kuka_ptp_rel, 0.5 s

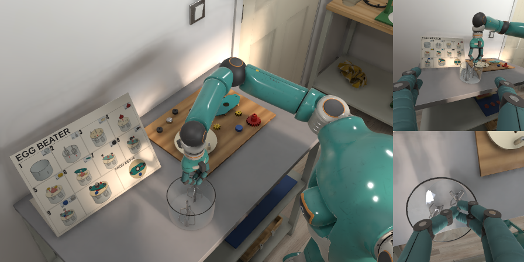R joints 106 62 -76 102 -79 95 33, 474 -178 128, -4 -8 -100, -86 -51 8, 0, tips 0 -7 145, 12 6 146, -12 2 144. L joints 25 41 18 117 -69 66 -135, 454 196 197, 36 -93 -7, -93 -37 0, 126, tips 0 75 145, 12 -74 147, -12 -74 147. Torso joints 447. Base. Camera 572 609 1170, -9 -69 -72, -99 13 0

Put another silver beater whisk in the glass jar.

R: PTP_REL {A1 -1.04, A2 -0.33, A3 -0.43, A4 0.31, A5 -1.01, A6 -1.02, A7 0.28}
